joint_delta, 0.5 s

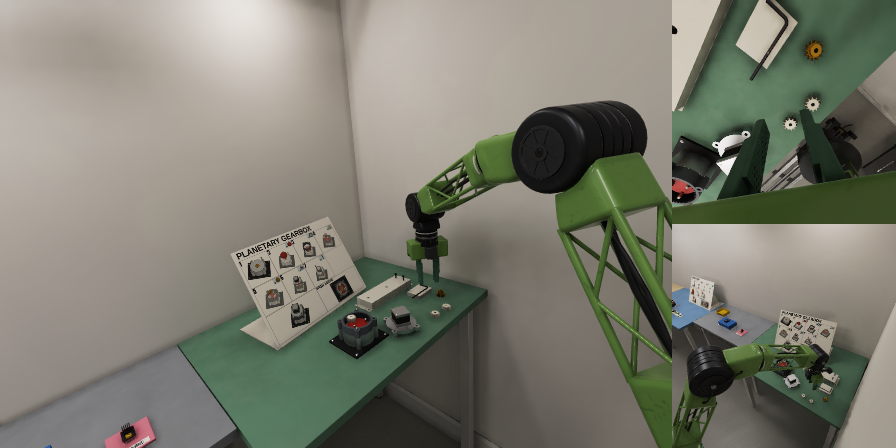R joints 9 27 90 0 63 11, 835 -122 88, 0 0 -100, -34 -94 0, 37. Torso joints 268. Camera 107 463 548, 89 -37 -26, -41 -91 -11

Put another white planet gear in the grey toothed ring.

R494483586500429330500
